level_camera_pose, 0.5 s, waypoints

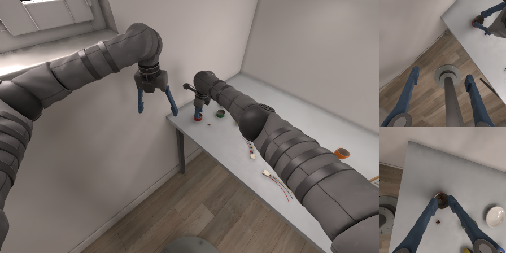R 48 616 654, -7 97 24, 41 -20 89, 29. L -124 421 460, 0 100 0, 99 0 -13, 124. Camera 665, 0 75 67, 100 0 0
R512654413493597524541480589029 L469605365500600500599500487124

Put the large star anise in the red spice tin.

R514645407497599511540491591069
